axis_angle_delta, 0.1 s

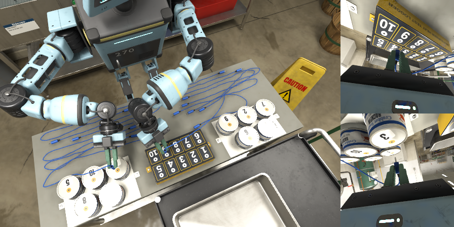R 601 -250 134, 84 -26 -48, 30 95 1, 12. L 614 -46 115, 54 17 -82, -30 95 0, 12. Base. Camera 825 -92 876, -41 15 -90, 37 93 -1

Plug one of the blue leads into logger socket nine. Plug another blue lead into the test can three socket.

right position: 0.0 0.0 -1.7; gripper: 0.0
left position: 0.1 0.2 -0.6; gripper: 0.0
base: 0.0 0.0 0.0
